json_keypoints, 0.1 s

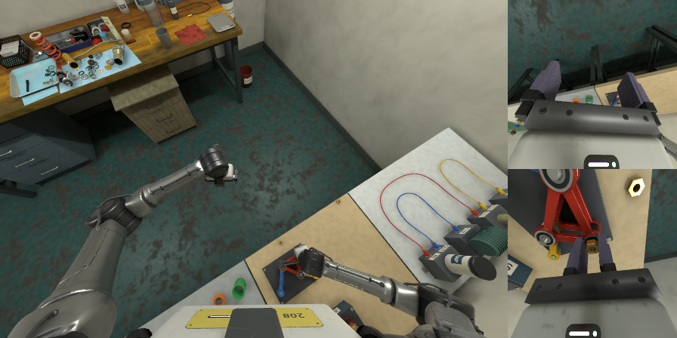R 124 -204 79, 0 1 -100, 95 32 0, 20. L 432 122 266, 0 0 -100, 0 -100 0, 94. Base. Camera 216 -1 928, 37 0 -93, -1 -100 0
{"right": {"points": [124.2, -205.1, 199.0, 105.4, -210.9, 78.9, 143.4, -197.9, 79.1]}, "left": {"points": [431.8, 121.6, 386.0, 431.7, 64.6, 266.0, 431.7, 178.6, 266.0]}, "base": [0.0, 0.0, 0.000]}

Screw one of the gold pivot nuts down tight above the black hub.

{"right": {"points": [126.0, -205.3, 199.0, 109.6, -201.1, 79.1, 141.3, -207.7, 78.9]}, "left": {"points": [432.1, 121.4, 386.1, 432.2, 64.4, 266.1, 432.1, 178.4, 266.1]}, "base": [-0.1, 0.0, 0.000]}
